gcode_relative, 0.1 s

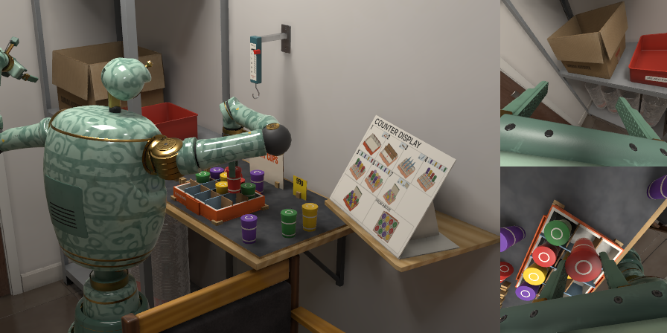R 382 -220 164, -1 -1 -100, -85 -52 1, 51. L 185 632 422, 82 41 -41, 16 -83 -53, 110. Base. Camera -1296 -1655 1033, 72 59 -36, 63 -78 -1

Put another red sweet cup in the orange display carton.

T1 G91 G1 X0.1 Y0.0 Z-0.4 A0.0 B0.0 C0.0 S45.7
